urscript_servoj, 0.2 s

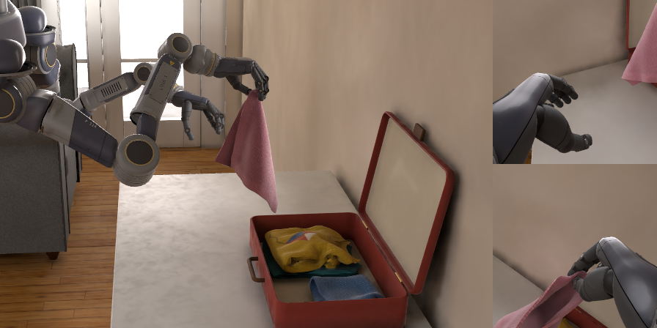R joints 9 67 -48 90 12 -79 40, 639 -11 348, 49 7 -87, 86 14 50, 0, tips 7 48 121, 18 56 125, 4 62 128, -12 53 122, -27 53 109. L joints 70 40 -67 106 55 -61 21, 533 214 181, 21 -50 -84, -98 -4 -22, 62, tips 15 -8 125, 21 -86 125, 4 -86 125, -12 -86 121, -27 -85 110. Torso joints 550. Base. Camera 366 -1838 858, 13 93 -35, 99 -13 2
servoj([0.1613, 1.1677, -0.8429, 1.5753, 0.2047, -1.3721, 0.6941]) # right
rq_move(255) # right
set_thumb([0.007, 0.048, 0.121]) # right
set_index([0.018, 0.056, 0.125]) # right
set_middle([0.004, 0.062, 0.128]) # right
set_ring([-0.012, 0.053, 0.122]) # right
set_little([-0.027, 0.053, 0.109]) # right
servoj([1.2292, 0.6971, -1.1646, 1.8457, 0.9622, -1.0652, 0.3710]) # left
rq_move(89) # left
set_thumb([0.015, -0.008, 0.125]) # left
set_index([0.021, -0.086, 0.125]) # left
set_middle([0.004, -0.086, 0.125]) # left
set_ring([-0.012, -0.086, 0.121]) # left
set_little([-0.027, -0.085, 0.110]) # left
set_torso([0.550])
set_base([0.000, 0.000, 0.0000])

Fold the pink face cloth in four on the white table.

servoj([0.1344, 1.1790, -0.8455, 1.5362, 0.1769, -1.3737, 0.7179]) # right
set_thumb([0.020, 0.074, 0.106]) # right
set_index([0.020, 0.036, 0.116]) # right
set_middle([0.005, 0.046, 0.120]) # right
set_ring([-0.012, 0.051, 0.122]) # right
servoj([1.2130, 0.6465, -1.1639, 1.8720, 0.8698, -1.0395, 0.4884]) # left
rq_move(104) # left
set_thumb([0.015, -0.013, 0.125]) # left
set_index([0.021, -0.083, 0.125]) # left
set_middle([0.004, -0.084, 0.125]) # left
set_ring([-0.012, -0.085, 0.121]) # left
set_little([-0.027, -0.087, 0.109]) # left
set_base([0.000, 0.000, 0.0002])
